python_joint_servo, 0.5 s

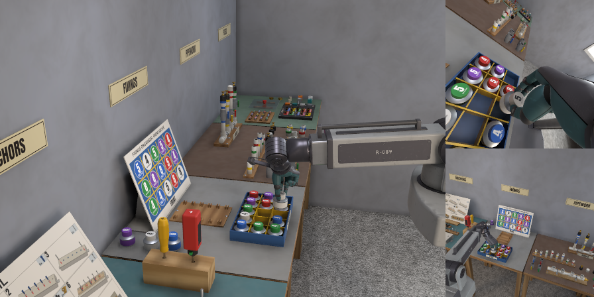R joints -6 85 27 -35 -97 108, 541 -60 912, 0 -1 -100, -22 -97 1, 25, tips 15 27 122, 23 67 123, 6 67 123, -8 29 64, -17 31 56. Torso joints 657. Base. Camera 428 1379 1639, 20 -91 -36, -98 -21 -1
arm.servo_j([-0.104, 1.481, 0.027, -0.616, -1.694, 1.888])
arm.gripper.move(0.025)
arm.move_thumb(0.015, 0.027, 0.122)
arm.move_index(0.023, 0.067, 0.123)
arm.move_middle(0.006, 0.067, 0.123)
arm.move_ring(-0.008, 0.029, 0.064)
arm.move_little(-0.017, 0.031, 0.056)
torso.move(0.657)
base.move(0.000, 0.000, 0.000)

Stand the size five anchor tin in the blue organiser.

arm.servo_j([-0.113, 1.449, 0.030, -0.605, -1.672, 1.913])
arm.gripper.move(0.010)
arm.move_thumb(0.016, 0.041, 0.117)
arm.move_index(0.022, 0.059, 0.121)
arm.move_middle(0.006, 0.060, 0.120)
arm.move_ring(-0.009, 0.029, 0.063)
arm.move_little(-0.017, 0.031, 0.057)
base.move(0.000, 0.000, 0.001)
